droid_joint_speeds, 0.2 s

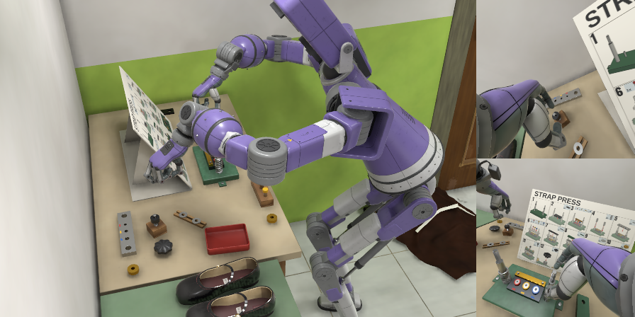R joints 94 57 -52 121 73 -68 51, 502 -111 150, -11 38 -92, 97 26 -1, 24, tips 15 20 125, 15 74 126, 6 43 74, -10 40 66. L joints 131 46 -96 101 59 -86 87, 603 218 141, 0 0 -100, -87 -50 0, 20, tips 17 -22 106, 17 -71 107, 6 -43 74, -10 -40 66. Torso joints 346. Base. Camera 335 1490 1155, 4 -80 -59, -100 -2 -3

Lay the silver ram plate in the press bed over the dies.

[-0.28, -0.12, 0.28, -0.03, -0.07, -0.16, -0.08, 0.75, 0.000, 0.000, 0.000, 0.000, 0.000, 0.000, 0.000, 0.000, 0.000, 0.000, 0.000, 0.000, -0.62, 0.00, 0.75, -0.04, -0.30, -0.33, -0.24, 0.80, 0.000, 0.000, 0.000, 0.000, 0.000, 0.000, 0.000, 0.000, 0.000, 0.000, 0.000, 0.000, 0.054, 0.000, 0.000, 0.00]
